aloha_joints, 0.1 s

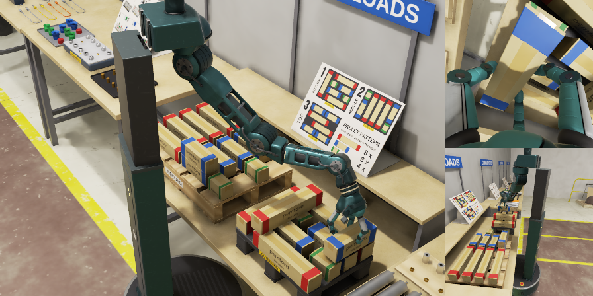R joints 45 41 52 -22 -58 -146, 462 -439 232, 0 -2 -100, -28 96 -2, 65, tips 0 -50 153, 32 18 151, -31 18 151. Torso joints 720. Base. Camera -377 -1626 1520, 27 78 -56, 94 -33 -1
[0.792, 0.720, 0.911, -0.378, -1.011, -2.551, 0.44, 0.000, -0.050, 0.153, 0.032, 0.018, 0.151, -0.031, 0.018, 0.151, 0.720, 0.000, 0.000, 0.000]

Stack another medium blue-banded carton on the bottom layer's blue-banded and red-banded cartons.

[0.791, 0.721, 0.862, -0.391, -0.964, -2.526, 0.34, 0.000, -0.027, 0.148, 0.027, 0.003, 0.149, -0.026, 0.004, 0.149, 0.720, 0.000, 0.000, 0.000]
